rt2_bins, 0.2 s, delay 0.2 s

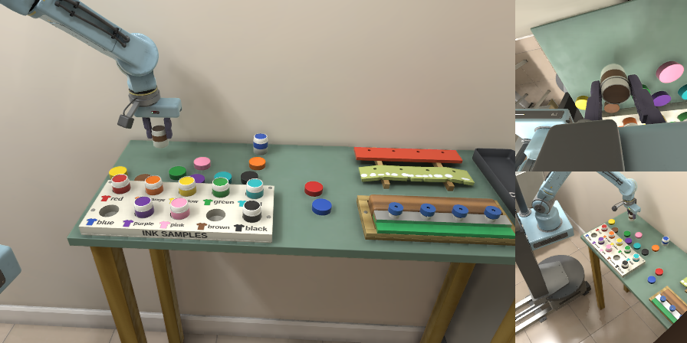R 492 -292 69, 7 1 -100, 20 -98 0, 35. Base. Camera -274 -748 535, 80 20 -56, 24 -97 0

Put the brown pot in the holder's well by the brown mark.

0 102 101 135 128 128 128 139 128 128 128
